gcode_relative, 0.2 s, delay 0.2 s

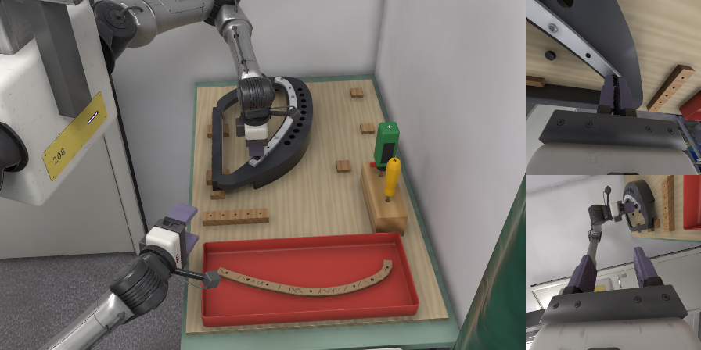R 344 -69 243, 5 99 -14, -1 -14 -99, 60. L 341 328 102, 0 0 -100, 37 -93 0, 6. Base. Camera 738 -718 1084, -25 68 -69, 95 33 -2

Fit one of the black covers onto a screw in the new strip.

T2 G91 G1 X-0.8 Y-0.3 Z-11.5 A0.0 B0.0 C0.0 S7.8
